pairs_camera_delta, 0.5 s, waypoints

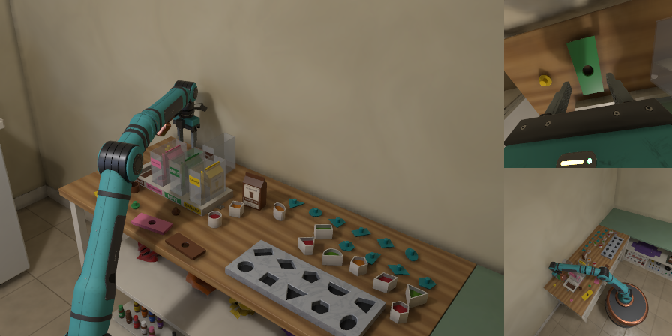R -269 -109 2227, -2 87 49, 78 32 -54, 65. Base. Camera 1103, 2 -87 -50

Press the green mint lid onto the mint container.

position x=-2 y=+54 z=+31 | base forward=+0 left=+0 turn_left=+0.0
